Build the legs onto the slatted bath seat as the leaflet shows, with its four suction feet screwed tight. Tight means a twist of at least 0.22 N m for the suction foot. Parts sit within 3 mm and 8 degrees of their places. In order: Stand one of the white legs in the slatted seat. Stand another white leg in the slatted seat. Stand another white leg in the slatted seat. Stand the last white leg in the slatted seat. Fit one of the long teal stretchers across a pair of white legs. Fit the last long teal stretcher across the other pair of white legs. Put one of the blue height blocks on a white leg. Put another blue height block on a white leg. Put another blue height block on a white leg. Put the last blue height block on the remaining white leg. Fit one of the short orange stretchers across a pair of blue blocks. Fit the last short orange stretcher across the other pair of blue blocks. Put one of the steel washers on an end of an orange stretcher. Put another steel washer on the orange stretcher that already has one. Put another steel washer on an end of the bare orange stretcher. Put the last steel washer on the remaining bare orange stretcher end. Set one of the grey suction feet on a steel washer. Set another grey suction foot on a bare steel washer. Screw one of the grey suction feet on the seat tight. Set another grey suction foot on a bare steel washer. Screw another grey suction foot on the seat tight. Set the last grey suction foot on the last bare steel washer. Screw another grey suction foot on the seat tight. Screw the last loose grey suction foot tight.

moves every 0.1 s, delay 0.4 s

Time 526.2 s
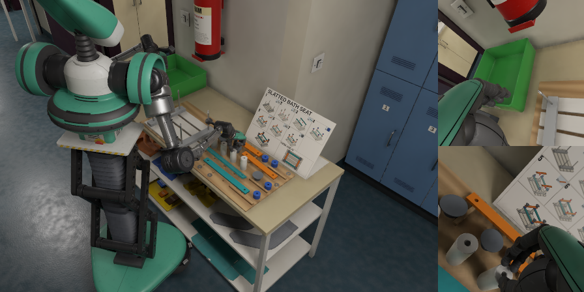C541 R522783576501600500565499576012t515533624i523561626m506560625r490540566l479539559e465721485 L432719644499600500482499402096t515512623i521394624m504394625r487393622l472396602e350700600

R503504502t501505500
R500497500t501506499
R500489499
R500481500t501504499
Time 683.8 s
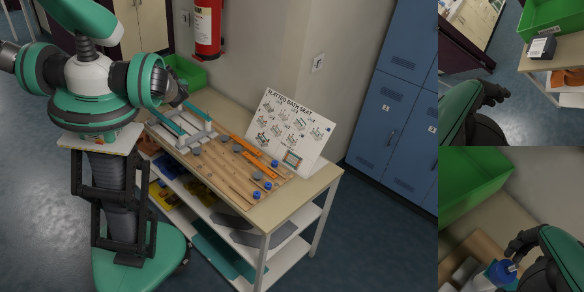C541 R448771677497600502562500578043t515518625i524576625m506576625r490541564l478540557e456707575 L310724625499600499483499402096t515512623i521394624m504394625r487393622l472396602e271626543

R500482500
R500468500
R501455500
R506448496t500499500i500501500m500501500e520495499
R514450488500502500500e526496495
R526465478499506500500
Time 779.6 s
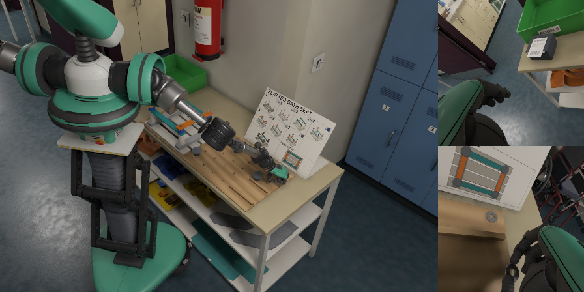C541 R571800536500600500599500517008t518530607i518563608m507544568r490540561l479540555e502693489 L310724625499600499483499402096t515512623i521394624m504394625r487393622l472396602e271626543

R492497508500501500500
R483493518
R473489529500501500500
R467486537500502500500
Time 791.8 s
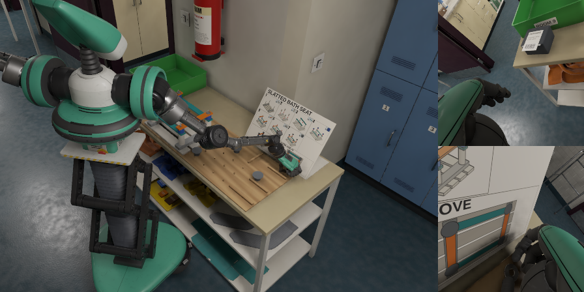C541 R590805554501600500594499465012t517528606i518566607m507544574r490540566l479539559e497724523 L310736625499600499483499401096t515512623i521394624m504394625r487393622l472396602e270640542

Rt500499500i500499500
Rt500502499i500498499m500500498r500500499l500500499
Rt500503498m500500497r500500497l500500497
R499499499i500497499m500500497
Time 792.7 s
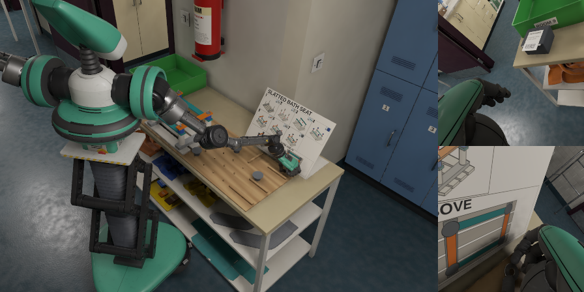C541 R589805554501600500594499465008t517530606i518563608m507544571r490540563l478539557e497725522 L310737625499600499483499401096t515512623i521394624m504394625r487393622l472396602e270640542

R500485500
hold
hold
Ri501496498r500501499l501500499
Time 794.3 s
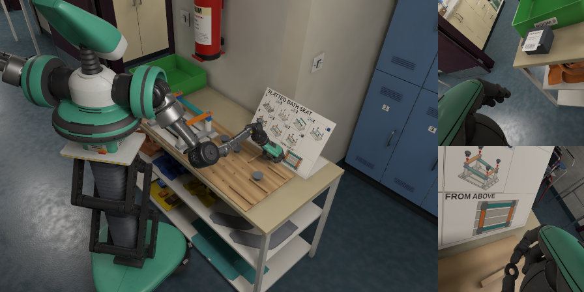C541 R564789562502600500599498485008t517530607i518563608m507544566r490541559l479541553e485729497 L310736625499600499483499401096t515512623i521394624m504394625r487393622l472396602e270640542

R448487518500488501500e492498488
R448487518500487500500e493499490
R448487518500487501500e494500493
R448487517500488501500e496501496
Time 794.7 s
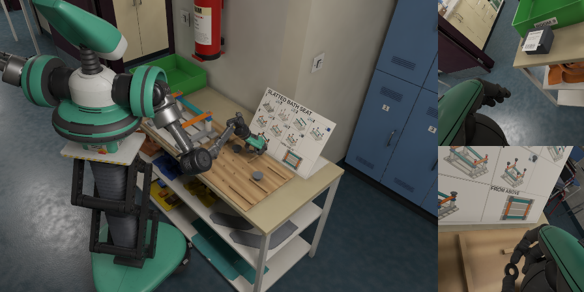C541 R543783569501600500600499502008t517530607i518563608m507544566r490541559l479541553e479730490 L310736625499600499483499401096t515512623i521394624m504394625r487393622l472396602e270640542

R449486517500488501500e497501498
R449487517500488500500e498502501
R449487517500488501500e499503504
R449487518500488501500e500504508
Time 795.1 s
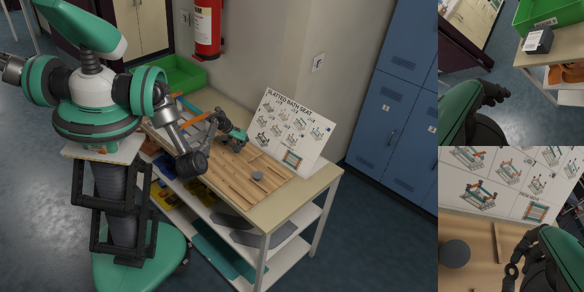C541 R524779576502600501599498517008t517530607i518563608m507544566r490541559l479541553e477730488 L310737625499600499483499401096t515512623i521394624m504394625r487393622l472396602e270640542

R449486517500488501500e500506511
R448486517500488500500e499508514
R448487517500488500500e498510517
R449487517500488501500e497510521
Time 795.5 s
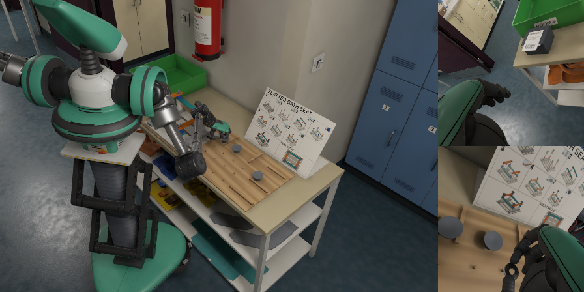C541 R501772584501600501594499535008t517530607i518563608m507544566r490541559l479541553e476731489 L310736625499600499483499401096t515512623i521394624m504394625r487393622l472396602e270640542

R449487517500488501500e495512524
R449486517500488501500e493513526
R451488516500488500500
R462496512500491500500
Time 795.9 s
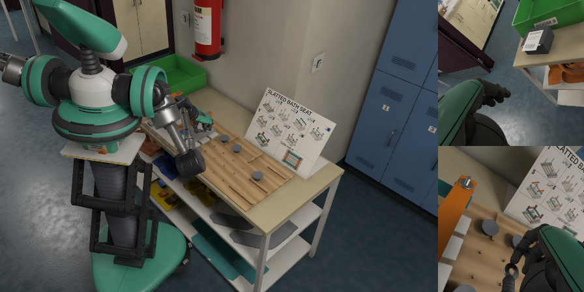C541 R482767590501600501587498549008t517530607i518563608m507544566r490541559l479541553e476733494 L310736625499600499483499401096t515512623i521394624m504394625r487393622l472396602e270640542

R476504508500494501500
R489505504
hold
hold
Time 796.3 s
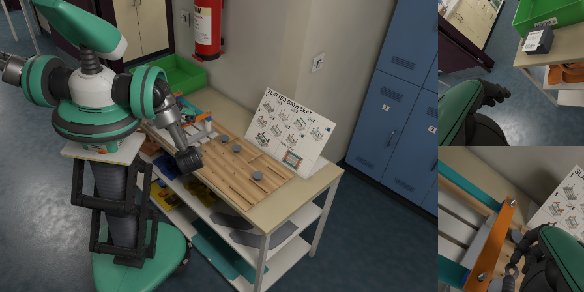C541 R462762597501600501578498562008t517530607i518563608m507544566r490541559l479541553e473738504 L310736625499600499483499401096t515512623i521394624m504394625r487393622l472396602e270640542

hold
R501502500501500500500
R503503500502500500500
R503503499
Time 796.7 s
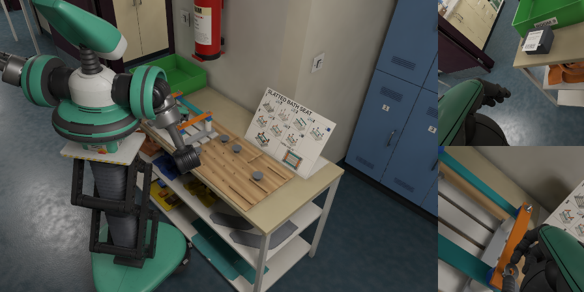C541 R455763599501600501575499566008t517530607i518563608m507544566r490541559l479541553e471740507 L310736625499600499483499401096t515512623i521394624m504394625r487393622l472396602e270640542

hold
hold
hold
R500502501
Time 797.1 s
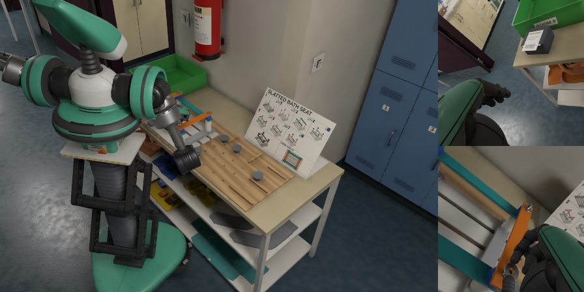C541 R456764599500600503575498566008t517530607i518563608m507544566r490541559l479541553e472740506 L310737625499600499483499401096t515512623i521394624m504394625r487393622l472396602e270640542

R500505501
R500508500
R500508500
R500507500
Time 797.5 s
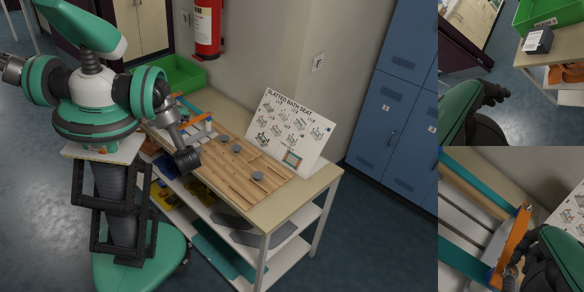C541 R456765599500600503575498566008t517530607i518563608m507544566r490541559l479541553e472739505 L310736625499600499483499401096t515512623i521394624m504394625r487393622l472396602e270640542

R500507500
hold
hold
hold
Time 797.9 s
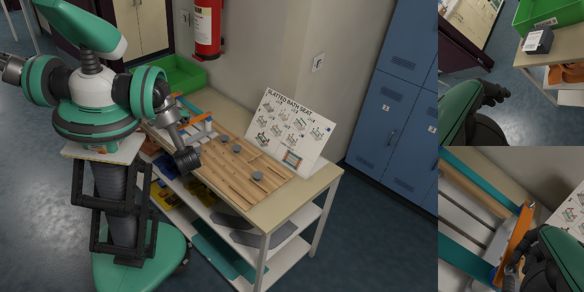C541 R456768599500600503575498566008t517530607i518563608m507544566r490541559l479541553e472739505 L310736625499600499483499401096t515512623i521394624m504394625r487393622l472396602e270640542

Rt500501499i500497498
Rt500501500i500499500
Rt500499500i500501500
Rt500498500i500502500
Rt500497500i500503500
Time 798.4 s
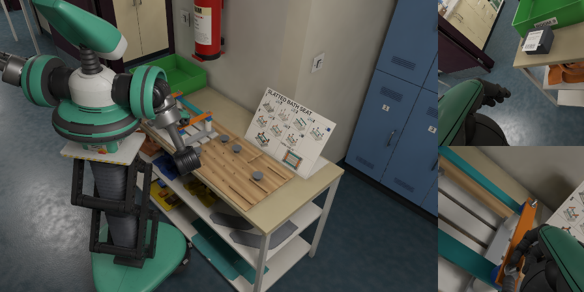C541 R456769599500600503575498566008t517530607i518563608m507544566r490541559l479541553e471739504 L310736625499600499483499401096t515512623i521394624m504394625r487393622l472396602e270640542

Rt499495501i499506500m500500503r500500502l500500502
Rt499496500m500500505r500498503
Rm500500506r500498504
Rm499500505r500498503l500500502
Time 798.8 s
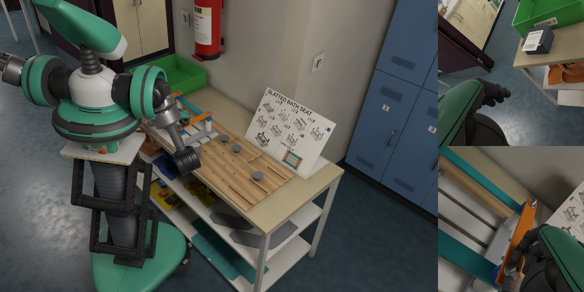C541 R456769599500600503575498566010t517529607i518564608m507544566r490541559l479541553e472739504 L310736625499600499483499401096t515512623i521394624m504394625r487393622l472396602e270640542

Rr500500502
R500499500r500500502l500500502
R500493500l500500502
R500486500r500500502
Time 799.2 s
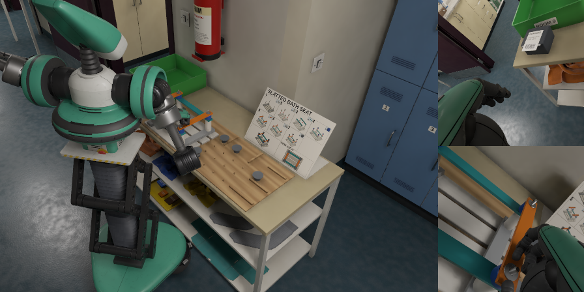C541 R456769599500600503575498566017t516524607i517570608m507543572r490540562l478541555e472739504 L310736625499600499483499401096t515512623i521394624m504394625r487393622l472396602e270640542

R500478500r500501501l500499501
R500473500r500501501l501499501e502502510
R500475500l501499501e503502511
R500481500
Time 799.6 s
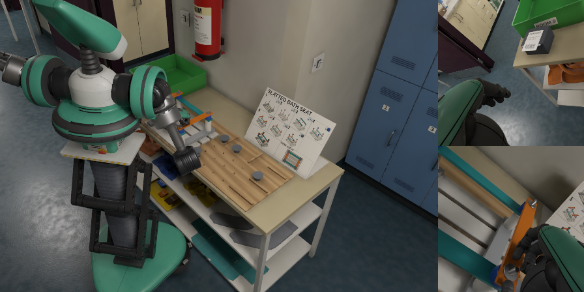C541 R456767599500600503575498566017t516524607i517570608m506543574r490539565l478541558e471739505 L310736625499600499483499401096t515512623i521394624m504394625r487393622l472396602e270640542

R500489500
hold
hold
hold
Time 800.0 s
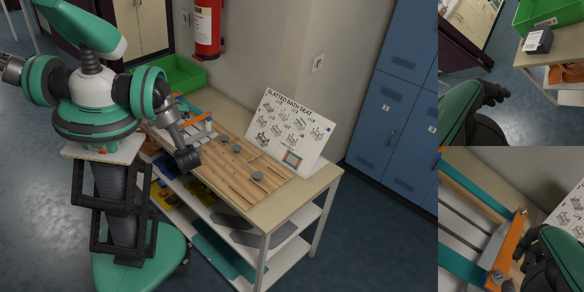C541 R456758599500600503575497566018t516524607i517570608m506543574r490540566l479539559e472740509 L310737625499600499483499401096t515512623i521394624m504394625r487393622l472396602e270640542

R500497500e493500497 L500497500
R500490500e479497493 L500490500e498493498
R500482500e467491490 L500481500e497486498
R499476500e463485490 L500476500e497480498
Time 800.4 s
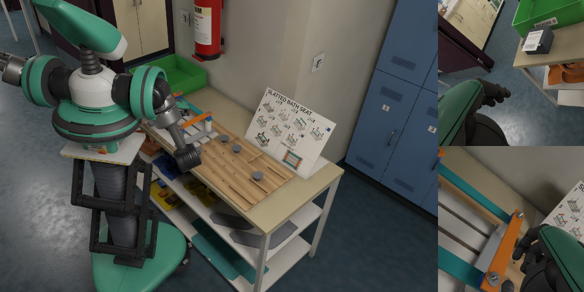C541 R456756599500600503575498566018t516524607i517570608m506543574r490540566l479539559e472740509 L310736625499600499483499401096t515512623i521394624m504394625r487393622l472396602e270640542

R499476500e463482491 L500476499e498479499
R500480500e465481491 L500480500e497482500
R500488500500500500500e466485491 L500487501e497488501
Re472493493
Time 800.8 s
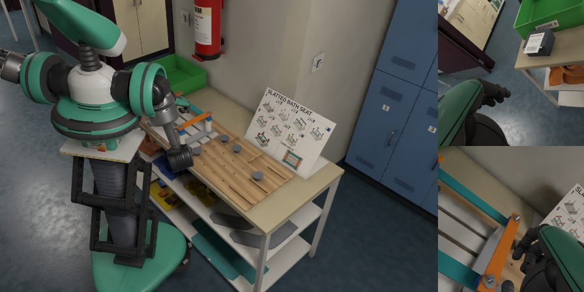C541 R456749599500600503575498566018t516524607i517570608m506543574r490540566l479539559e461738507 L311730625499600499483499401096t515512623i521394624m504394625r487393622l472396602e270635541

L500500500
hold
hold
hold
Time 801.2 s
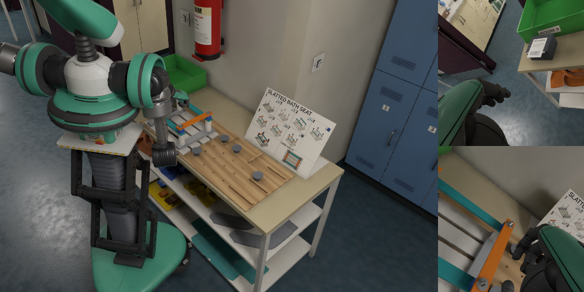C541 R456743599500600503575498566018t516524607i517570608m506543574r490540566l479539559e450732505 L310724625499600499483499401096t515512623i521394624m504394625r487393622l472396602e269630541

B501502499
B505510494
B512522487
B520534481
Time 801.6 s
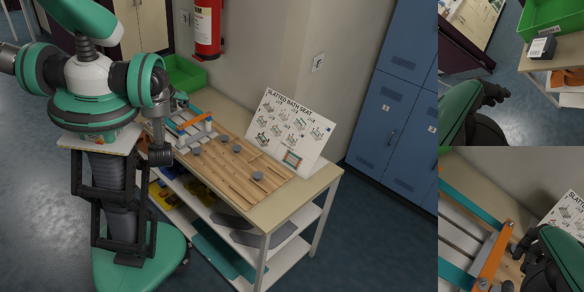C541 R456743599500600503575498566018t516524607i517570608m506543574r490540566l479539559e446732504 L310724625499600499483499401096t515512623i521394624m504394625r487393622l472396602e269630541

B526543475
B530551471
B532554468
B532554469
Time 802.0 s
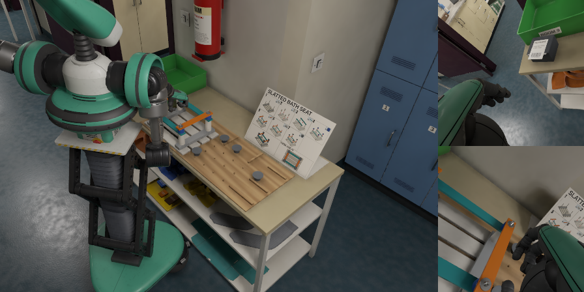C541 R454743601500600504576498565018t516524607i517570608m506543574r490540566l479539559e442732506 L309723630499600500480500402096t515512623i521394624m504394625r487393622l472396602e265630546

B530549471
B525543475
B519532481
B512520488
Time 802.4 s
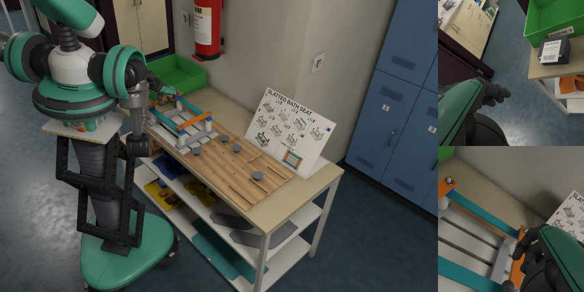C541 R439743614501600503582497557018t516524607i517570608m506543574r490540566l479539559e419732520 L297724657499600499471499404096t515512623i521394624m504394625r487393622l472396602e247630578

hold
hold
hold
hold
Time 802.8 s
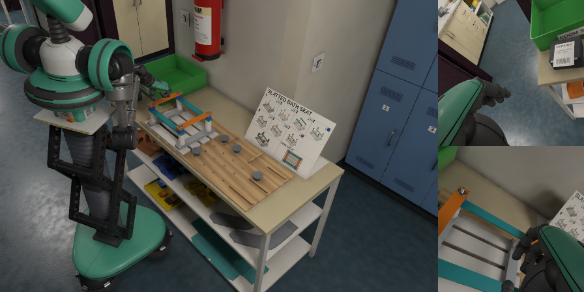C541 R431743623501600503585497552018t516524607i517570608m506543574r490540566l479539559e406732530 L292725674500600499466499406096t515512623i521394624m504394625r487393622l472396602e238630597

hold
hold
hold
hold
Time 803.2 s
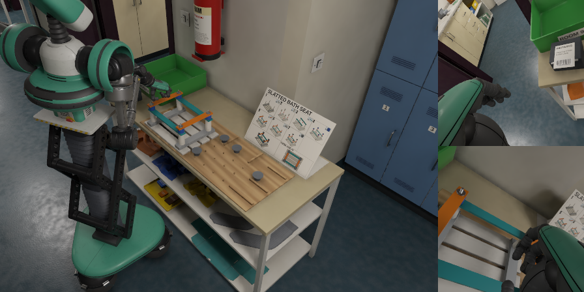C541 R433743621501600504585498552018t516524607i517570608m506543574r490540566l479539559e406732530 L294723672499600500466499406096t515512623i521394624m504394625r487393622l472396602e238630597

hold
Rt501500500i500500501
Rt501496506i500506508m500500508
Rt502485515i501519516m499509529
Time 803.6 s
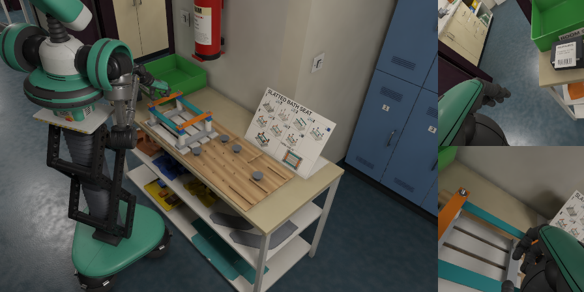C541 R432743622501600503585498552018t516524607i517570608m506543574r490540566l479539559e406732530 L293724673499600499466499406096t515512623i521394624m504394625r487393622l472396602e238630597

Rt500473517i502529515m499537547
Rt500470510i506527507m500560540
Rt498480502i506515500m501546521
Rt498491499i505506499m502526503
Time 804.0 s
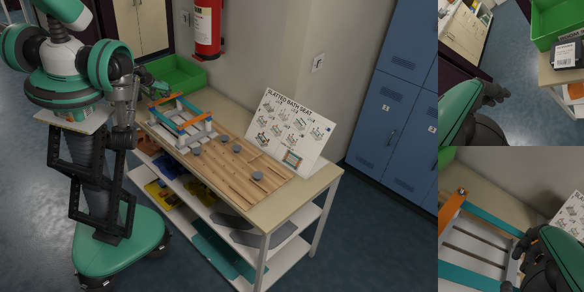C541 R432743622501600503585498552027t518519614i517578618m506544585r490540566l479539559e406732530 L293724673499600499466499406096t515512623i521394624m504394625r487393622l472396602e238630597

Rt498496499m501511500
Rm501507499
R504501500t499505501i500495501m500494500
R515503498500498500500t499511501i500488501m500489499e518498495
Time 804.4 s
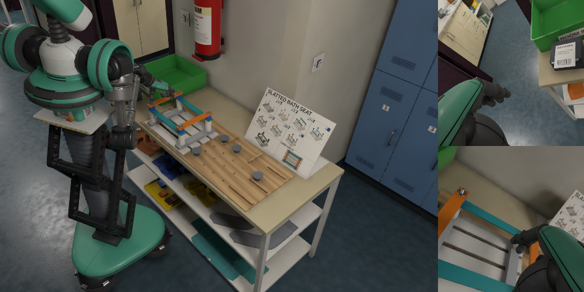C541 R432743622501600503585498552096t517490624i523604625m506599626r490540566l479539559e406732530 L293724673499600499466499406096t515512623i521394624m504394625r487393622l472396602e238630597

R528507497500496500500t500512501i500486501m500488500e530496490
R543509495500494500500t500512500i500489500m500488500e531494487
R552512494499493500500t500510500i500496500m500495500e526493486
R556512494499493500500t500505500i500496500m500495500e524492487
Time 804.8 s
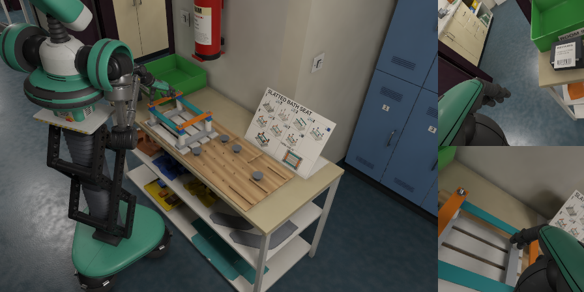C541 R434744622501600503585498553090t515494624i524599626m506598625r490540566l479539559e408732529 L293724673499600499466499406096t515512623i521394624m504394625r487393622l472396602e238630597

R556512494500493500500t500501500i500501500m500499500e524491489
R556512494500492500500t500504500i500498500m500497500r500500499l500500499
R556513494500492499500t500502500i500497500r499500500l500499500
R556513494500493499500t500503500i500498500r500500499
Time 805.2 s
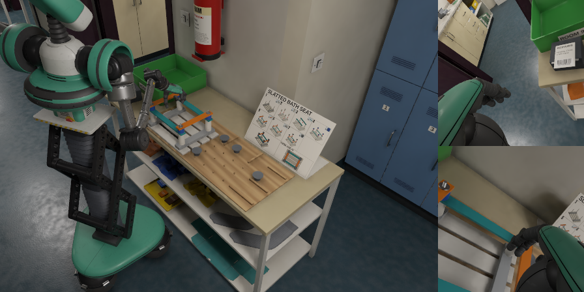C541 R451748620501600502580498560068t515506624i524589626m506588625r490540566l479539559e418730525 L293724673499600499466499406096t515512623i521394624m504394625r487393622l472396602e238630597

R556513494500493500500t500499500r500500501l500500501
R556513494500492500500i500499500
R556513495500492499500t500499500
R554516494500492499500
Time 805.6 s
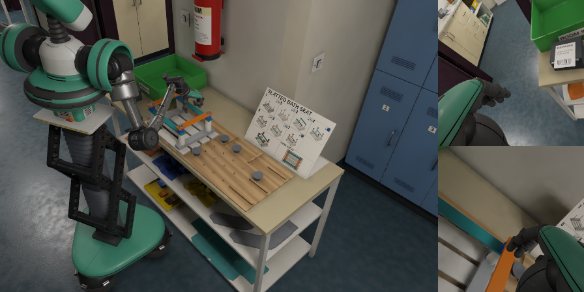C541 R473753617500600501573499568062t515509625i524587626m506586625r490540566l479539559e428726521 L293724673499600499466499406096t515512623i521394624m504394625r487393622l472396602e238630597

R551522495500493499500
R543533495500494499500
R531543496500496499500
R517552498
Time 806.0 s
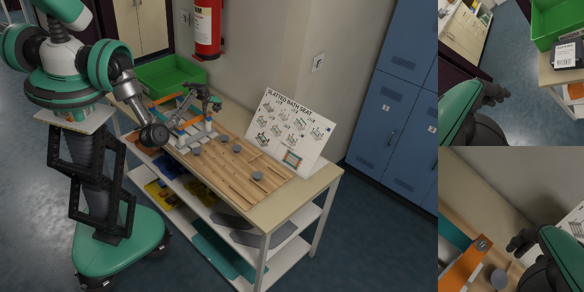C541 R499759614500600501564499577062t515508625i524586626m506586625r490540567l479539560e441720522 L293724673499600499466499406096t515512623i521394624m504394625r487393622l472396602e238630597

R506552499
R499544500
R498530500
R498515500
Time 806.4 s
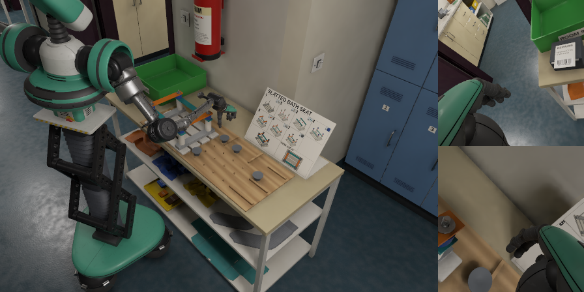C541 R512773613500600501559499581062t515508625i524586626m506585625r490540567l479539560e446719526 L293724673499600499466499406096t515512623i521394624m504394625r487393622l472396602e238630597

hold
R499501500
hold
R499503501
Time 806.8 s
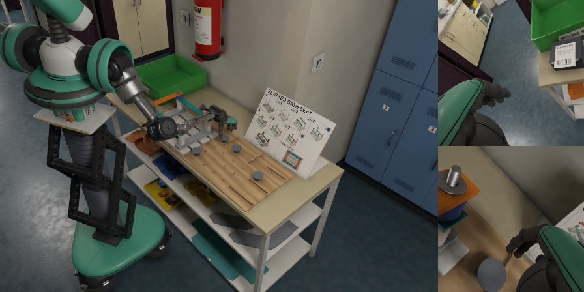C541 R513788613501600501559499581062t515508625i524586626m506585625r490540567l479539560e445721531 L293724673499600499466499406096t515512623i521394624m504394625r487393622l472396602e238630597

R497509503499499500500
R496516504
R497520503
R498521501
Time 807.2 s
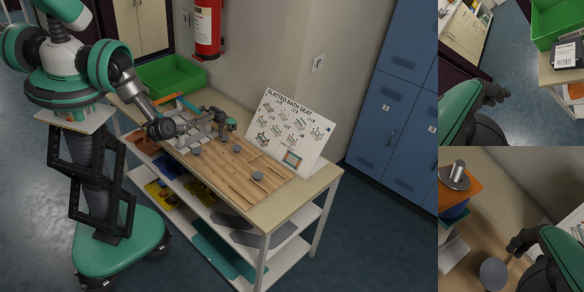C541 R513789613501600501559499581062t515508625i524586626m506585625r490540567l479539560e445721531 L293724673499600499466499406096t515512623i521394624m504394625r487393622l472396602e238630597

R499517500
R500511500
R500506500
hold
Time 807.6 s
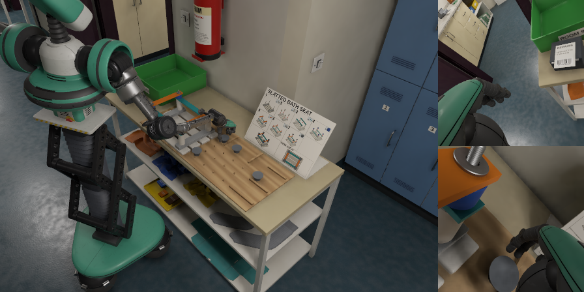C541 R512795614501600500558500581062t515508625i524586626m506585625r490540567l479539560e445722534 L293724673499600499466499406096t515512623i521394624m504394625r487393622l472396602e238630597

hold
R500499500t500504500i500496500m500496500
Rt500509500i500491500m500490500
Rt500511500i500489500m500488500
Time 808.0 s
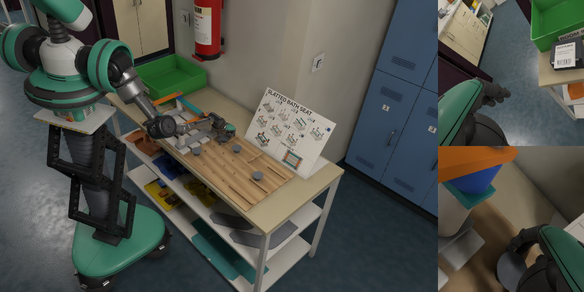C541 R512800614501600500558500581062t515508625i524586626m506585625r490540567l479539560e444723536 L293724673499600499466499406096t515512623i521394624m504394625r487393622l472396602e238630597

Rt500511500i500488500m500488500
Rt500510500i500487500m500488500
Rt500510500i500492500m500493500
Rt500499500i500499500m500495500
Rt500502499i499496499m500500499r500500499
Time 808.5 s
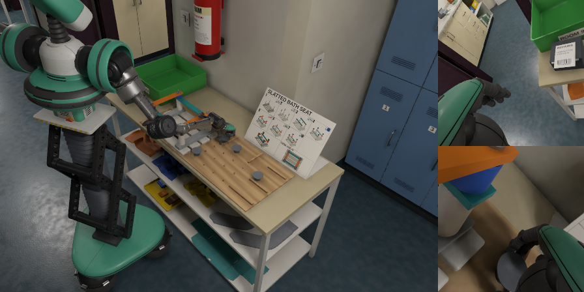C541 R512799614501600500558500581043t515517625i524576626m506575625r490540567l479539560e444723536 L293724673499600499466499406096t515512623i521394624m504394625r487393622l472396602e238630597

Rt501507498i499494498m500498498r500500497l500500498
Rt501510498i499494499m500498499l501500497
R500496500m500497499r500500497
R500488500m500497499r500500497l501501497
